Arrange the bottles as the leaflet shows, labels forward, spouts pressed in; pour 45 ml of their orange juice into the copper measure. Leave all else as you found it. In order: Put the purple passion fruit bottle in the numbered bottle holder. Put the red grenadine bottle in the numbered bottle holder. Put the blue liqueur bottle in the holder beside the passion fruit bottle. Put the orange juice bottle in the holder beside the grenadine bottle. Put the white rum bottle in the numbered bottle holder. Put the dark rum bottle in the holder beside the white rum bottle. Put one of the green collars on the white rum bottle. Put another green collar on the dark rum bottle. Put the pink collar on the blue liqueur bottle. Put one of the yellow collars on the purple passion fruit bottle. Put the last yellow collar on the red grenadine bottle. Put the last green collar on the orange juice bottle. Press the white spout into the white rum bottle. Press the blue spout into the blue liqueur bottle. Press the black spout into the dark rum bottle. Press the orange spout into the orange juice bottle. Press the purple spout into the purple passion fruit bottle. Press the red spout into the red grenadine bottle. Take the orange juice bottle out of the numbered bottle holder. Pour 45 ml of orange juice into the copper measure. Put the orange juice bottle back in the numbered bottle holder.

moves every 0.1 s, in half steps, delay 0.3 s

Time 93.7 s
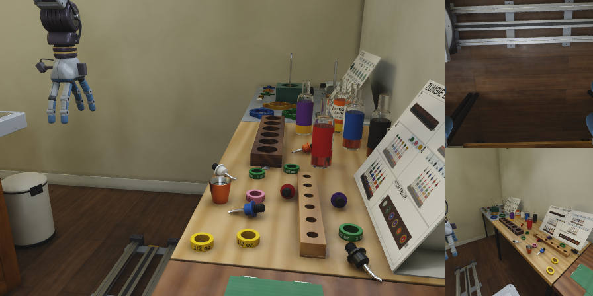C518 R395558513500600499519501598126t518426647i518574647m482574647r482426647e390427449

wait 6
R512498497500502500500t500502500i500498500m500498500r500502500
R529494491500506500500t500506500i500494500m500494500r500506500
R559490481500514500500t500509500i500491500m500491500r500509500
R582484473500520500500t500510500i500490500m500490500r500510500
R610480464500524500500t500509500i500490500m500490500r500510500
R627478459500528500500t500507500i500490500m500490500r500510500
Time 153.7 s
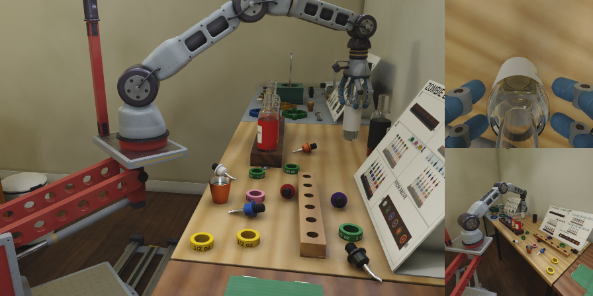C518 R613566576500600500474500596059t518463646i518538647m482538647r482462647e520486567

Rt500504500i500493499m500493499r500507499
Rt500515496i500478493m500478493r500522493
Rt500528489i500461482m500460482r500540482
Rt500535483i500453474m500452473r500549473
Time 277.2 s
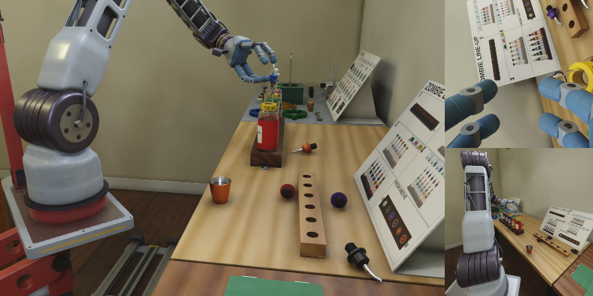C518 R530531519560542432481590539037t518474646i518526647m482527647r482473646e446457492

R533532390555566461500
R537536391553570462500
R537540391549572464500
R537540391546576464500
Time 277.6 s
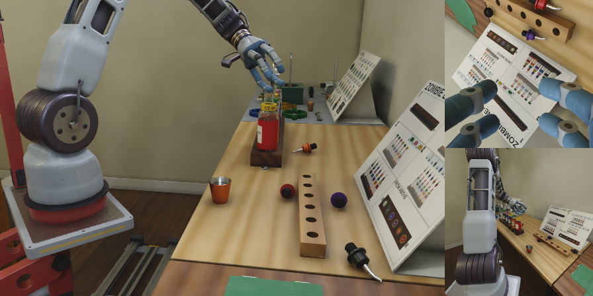C518 R534536497542559431528564571037t518474646i518526647m482527647r482473646e450453481

R537540391542578463500
R536540393536580464500
R534538396532580464500
R530536398530582462500
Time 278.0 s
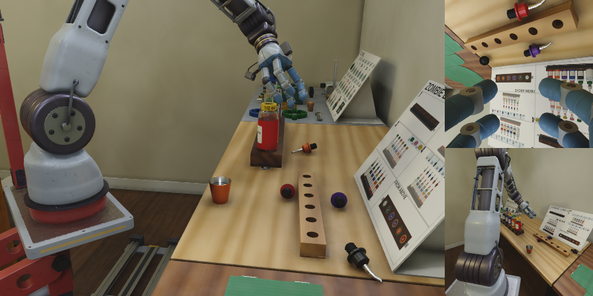C518 R541544475524573436576527560037t518474646i518526647m482527647r482473646e457453471

R526534403527582463500
R521532407524582463500
R518532411523582462500
R514532413521584461500
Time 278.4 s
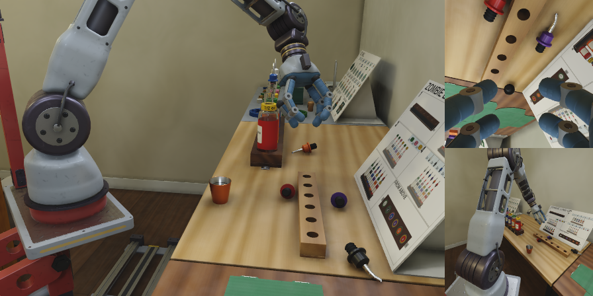C518 R548552454510582444599495510037t518474646i518526647m482527647r482473646e464455462

R511528417521584461500
R509526420521584461500
R507526423521584461500
R505526425520584463500
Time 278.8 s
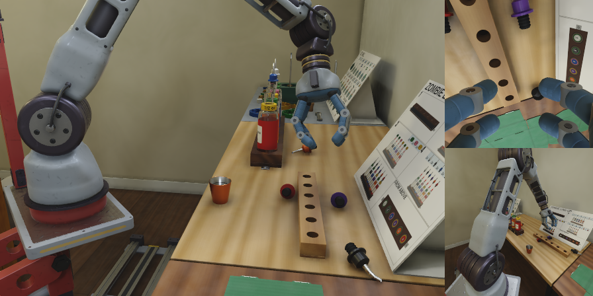C518 R551559437503589455583473452037t518474646i518526647m482527647r482473646e469457452

R504526424520586465500
R504526424522588469500
R504526424523588472500
R505524425522588474500
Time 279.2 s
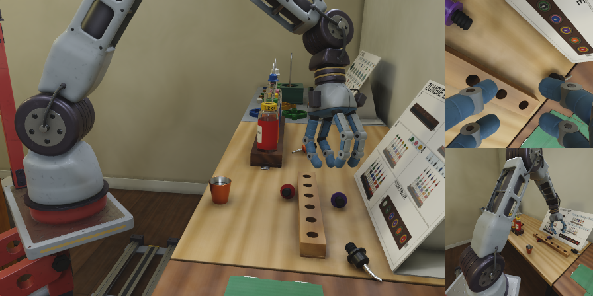C518 R552565422503594466533467411037t518474646i518526647m482527647r482473646e470457443

R505526422522588477500
R504526424524590480500
R505526425525590483500
R504526426524588488500
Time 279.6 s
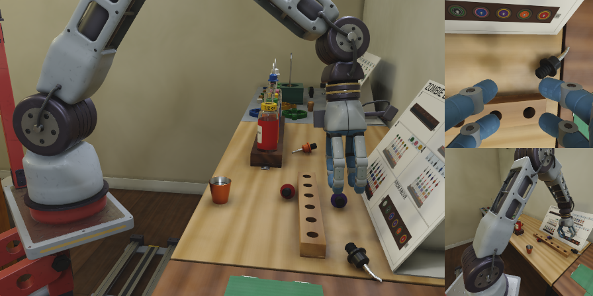C518 R553570407505598479469482407037t518474646i518526647m482527647r482473646e472459433

R504524434521578491500
R503520445518564493500
R503512462511546495500
R500508476507528498500
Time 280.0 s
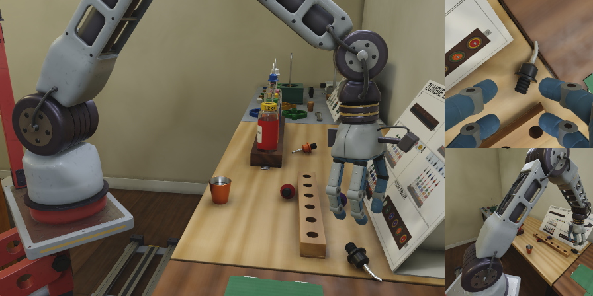C518 R554575392506600493419501442037t518474646i518526647m482527647r482473646e475464422

R500504490503512500500
R500502497502504501500
hold
R500500500500500500500
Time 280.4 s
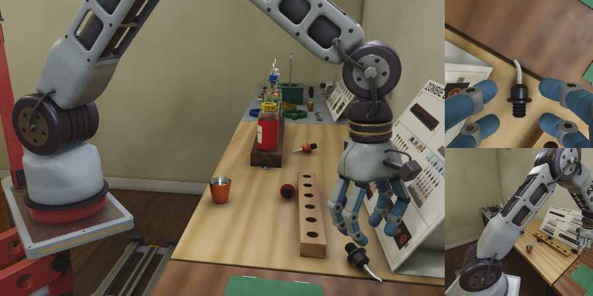C518 R555578385508600498405507468037t518474646i518526647m482527647r482473646e476466418

hold
R498506499500502500500
R498520499504508501500
R498538496507514500500
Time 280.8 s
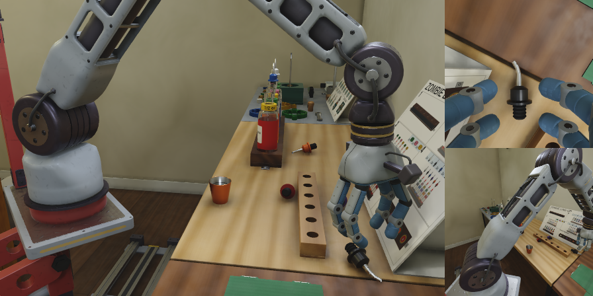C518 R555578385507600499405507469037t518474646i518526647m482527647r482473646e476466418

R498552496509518501500
R498558499508514503500
R500554500504508501500
R501542498
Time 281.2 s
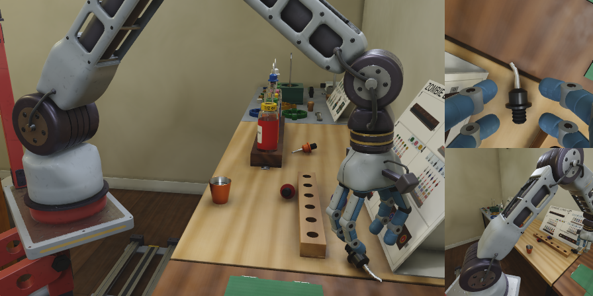C518 R555583385507600501403507475037t518474646i518526647m482527647r482473646e479469416

R502530501
R502520501
hold
hold
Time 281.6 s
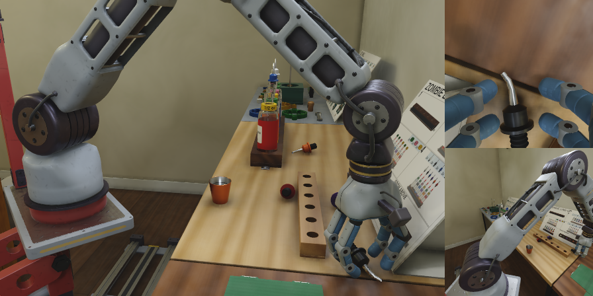C518 R555593385507600504402507481037t518474646i518526647m482527647r482473646e483473413

hold
Rt500503500i500497500m500496500r500503500
Rt500507500i500493500m500493500r500507500
Rt500509500i500490500m500490500r500510500
Rt500505500i500495500m500495500r500505500
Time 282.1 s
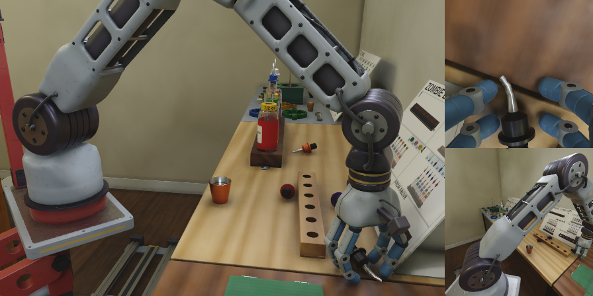C518 R555594385507600503402507481036t518474646i518526647m482526647r482474646e483474413

Rt500505500i500495500m500495500r500505500
Rt500501500i500497499m500496499r500504499
Rt500505498i500491497m500489496r500510496
Rt500509496i500485494m500483493r500517493
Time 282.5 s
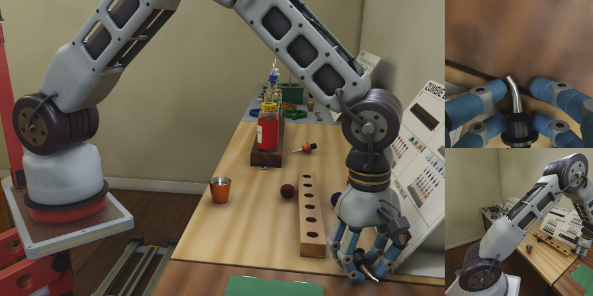C518 R555594385507600503402507481019t518483646i518518647m482519647r482480647e483474413

Rt500510495i500485493m500480491r500520492
Rm500481492
Ri500496498
Rt500503499
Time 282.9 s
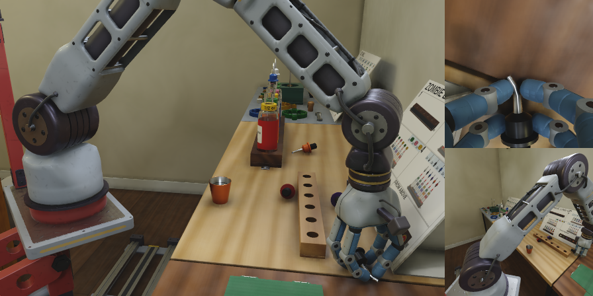C518 R555594385507600503402507481000t518491643i518504642m482517646r482482646e483474413

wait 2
R498466503499496502500
R497434510497488500500
R500416537488462499500
R502426566481434499500
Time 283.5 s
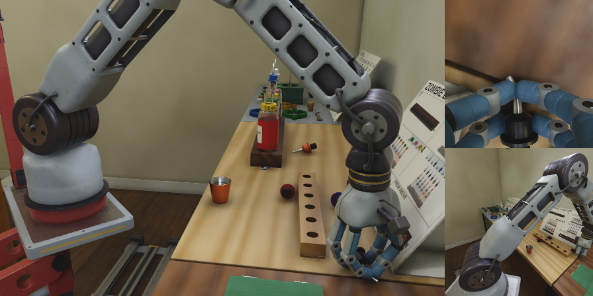C518 R555593385506600503402507480000t518491643i518504641m482517646r482482646e482473414

R505430588476414502500
R506434594474408506500
R505438598473406510500
R505438598472404512500
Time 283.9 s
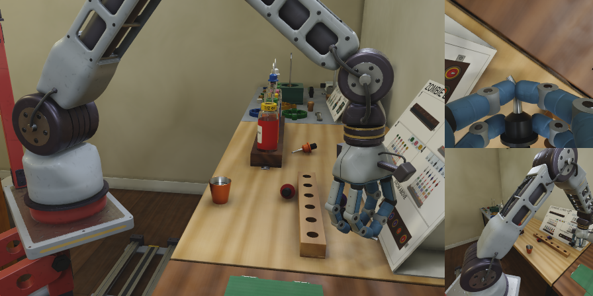C518 R555577396507600495418503443000t518491643i518504641m482517646r482482646e475463424

R505440598473406517500
R505438598473406520500
R506438596472408522500
R506438596472408524500
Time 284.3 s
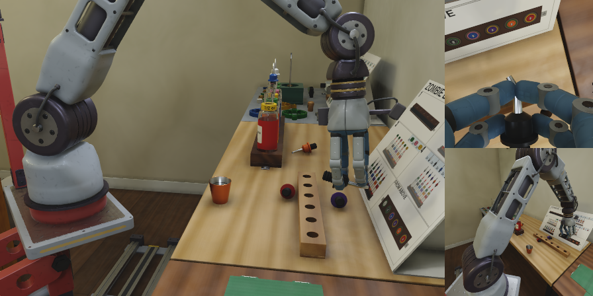C518 R556564415508598480471483406000t518491643i518504641m482517646r482482646e469457438

R505440598472410529500
R504440597472410532500
R500444599472410534500
R497448599472410534500
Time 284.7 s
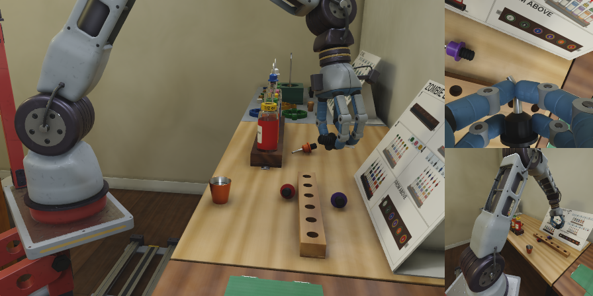C518 R557551434509594466537465414000t518491643i518504641m482517646r482482646e465454449

R490456602471412533500
R486460604472412532500
R479468606472412532500
R474474607470412530500
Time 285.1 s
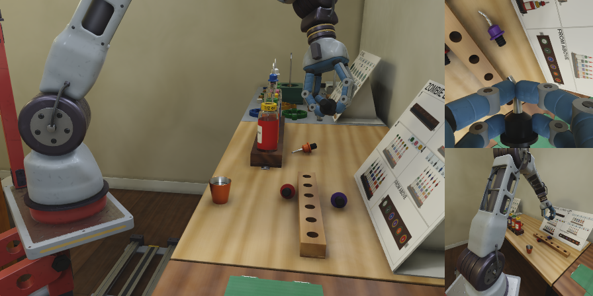C518 R556541454513588454586467461000t518491643i518504641m482517646r482482646e462454459

R467482610467412528500
R460486612464412526500
R455492613460412525500
R451498615456414523500
